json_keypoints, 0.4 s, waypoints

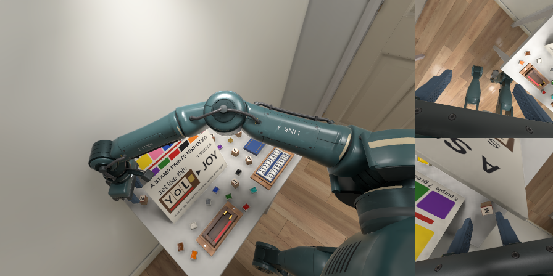R 623 -148 57, 0 1 -100, -32 95 1, 42. L 394 134 252, 0 0 -100, 0 -100 0, 110. Base. Camera 291 24 623, 23 -59 -77, -96 -26 -8
{"right": {"points": [622.6, -149.4, 176.6, 632.4, -177.6, 56.3, 612.8, -119.2, 56.8]}, "left": {"points": [394.2, 134.0, 371.6, 394.2, 69.0, 251.6, 394.2, 199.0, 251.6]}, "base": [0.0, 0.0, 0.000]}

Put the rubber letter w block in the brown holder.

{"right": {"points": [627.6, -139.2, 155.0, 621.6, -172.5, 35.8, 603.1, -113.8, 36.3]}, "left": {"points": [394.3, 134.0, 371.6, 394.2, 68.9, 251.6, 394.2, 198.9, 251.5]}, "base": [-0.2, 0.3, 0.000]}
